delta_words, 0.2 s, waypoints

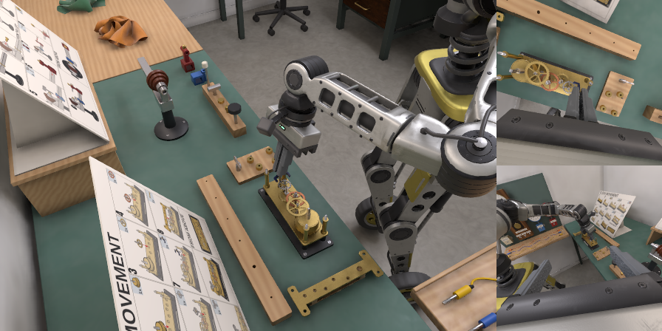R 61 341 943, 9 35 -93, -99 -1 -10, 110. L 30 595 543, -22 96 -14, -54 0 84, 4. Base. Camera 1536, -4 73 68, 100 6 0

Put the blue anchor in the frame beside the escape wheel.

R right 0 L down 8 close 4 B500500500
